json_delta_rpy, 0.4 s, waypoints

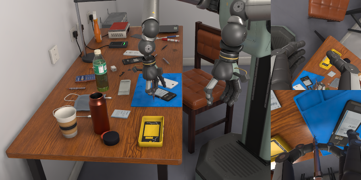R 529 -96 70, -6 7 -100, -77 -64 1, 5, tips 0 -13 129, 23 81 144, 0 10 131, -23 81 144. L 472 292 216, 18 0 -98, 98 -2 18, 52, tips 0 36 145, 23 -34 146, 0 -34 146, -23 -34 146. Base. Camera 1056 971 770, -33 -80 -49, -90 42 -8

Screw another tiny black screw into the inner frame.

{"right": {"position": {"x": -23.4, "y": -0.7, "z": 6.8}, "rotation": {"roll": 0.2, "pitch": 0.6, "yaw": 51.8}, "grip": 0.00, "thumb": {"thumb_x": 0.0, "thumb_y": 21.9, "thumb_z": -17.0}, "index": {"index_x": 0.0, "index_y": 0.5, "index_z": -0.4}, "middle": {"middle_x": 0.0, "middle_y": -33.0, "middle_z": -31.2}, "ring": {"ring_x": 0.0, "ring_y": 0.5, "ring_z": -0.4}}, "left": {"position": {"x": 0.2, "y": 0.0, "z": -0.1}, "grip": 0.41, "thumb": {"thumb_x": 0.0, "thumb_y": 0.1, "thumb_z": -0.1}, "index": {"index_x": 0.0, "index_y": -0.1, "index_z": -0.1}, "middle": {"middle_x": 0.0, "middle_y": 0.2, "middle_z": 0.1}, "ring": {"ring_x": 0.0, "ring_y": 0.2, "ring_z": 0.5}}, "base": {"forward": 0.1, "left": 0.0, "turn_left": 0.0}}
